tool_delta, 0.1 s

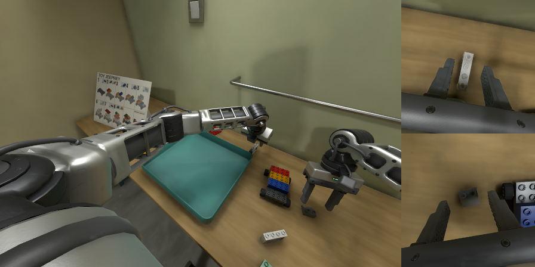R 356 431 207, -9 96 -27, -94 0 33, 55. L 252 420 477, 32 87 36, 75 0 -67, 39. Base. Head 35 38. Camera 1246, 0 62 79, 100 0 0

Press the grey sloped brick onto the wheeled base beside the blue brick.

R499500503500500499500 L500500500 B500500500
